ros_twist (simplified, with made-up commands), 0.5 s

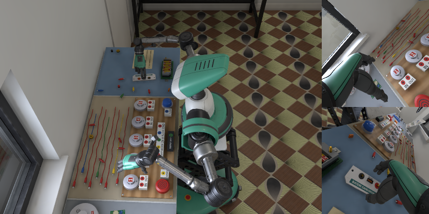R 404 -472 47, 0 0 -100, -13 99 0, 68, tips 15 5 124, 23 89 125, 6 88 125, -10 41 66, -22 39 60. L 359 375 245, 0 0 -100, -97 26 0, 96, tips 15 12 123, 21 -106 124, 4 -106 125, -13 -107 122, -28 -104 102. Base. Camera 144 1095 1563, 6 -64 -77, -100 -5 -4

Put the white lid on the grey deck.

right_twist: {linear: {x: -0.002, y: -0.001, z: -0.066}, angular: {x: 0.00, y: 0.00, z: 0.00}}
right_gripper: {position: 0.068}
right_thumb: {thumb_x: 0.000, thumb_y: 0.000, thumb_z: 0.000}
right_index: {index_x: 0.000, index_y: 0.000, index_z: 0.000}
right_middle: {middle_x: 0.000, middle_y: 0.000, middle_z: 0.000}
right_ring: {ring_x: 0.000, ring_y: 0.000, ring_z: 0.000}
right_little: {little_x: 0.000, little_y: 0.000, little_z: 0.000}
left_twist: {linear: {x: 0.000, y: 0.000, z: 0.000}, angular: {x: 0.00, y: 0.00, z: 0.00}}
left_gripper: {position: 0.096}
left_thumb: {thumb_x: 0.000, thumb_y: 0.000, thumb_z: 0.000}
left_index: {index_x: 0.000, index_y: 0.000, index_z: 0.000}
left_middle: {middle_x: 0.000, middle_y: 0.000, middle_z: 0.000}
left_ring: {ring_x: 0.000, ring_y: 0.000, ring_z: 0.000}
left_little: {little_x: 0.000, little_y: 0.000, little_z: 0.000}
cmd_vel: {linear: {x: 0.000, y: 0.000}, angular: {z: 0.000}}
